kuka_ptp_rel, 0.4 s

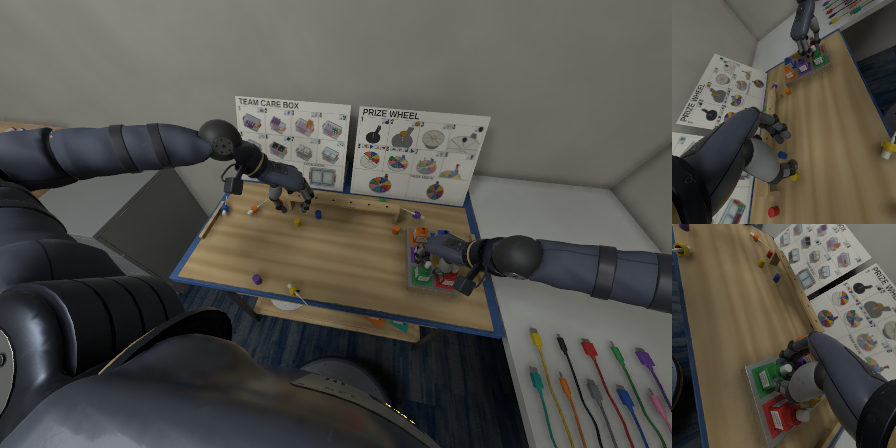R joints 98 43 -126 118 56 -27 38, 454 -88 95, -1 0 -100, 56 83 0, 16, tips 15 33 124, 24 65 125, 6 63 124, -10 42 56, -22 42 51. L joints 120 81 -129 122 -78 45 158, 430 278 193, 0 0 -100, -58 82 0, 33, tips 15 -23 124, 24 -71 125, 7 -71 125, -10 -40 66, -21 -39 60. Torso joints 721. Base. Head 23 53. Camera 119 28 624, 56 24 -79, 39 -92 0

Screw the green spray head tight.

R: PTP_REL {A1 -12.15, A2 -0.68, A3 13.00, A4 6.41, A5 -19.59, A6 -29.73, A7 37.88}
R: GRIP(1.4)
R: SET_thumb({thumb_x -0.3, thumb_y -0.2, thumb_z 0.0})
R: SET_index({index_x 0.6, index_y 1.2, index_z 0.3})
L: PTP_REL {A1 -0.03, A2 -0.10, A3 -0.02, A4 -0.02, A5 -0.03, A6 -0.07, A7 0.06}
L: GRIP(33.6)
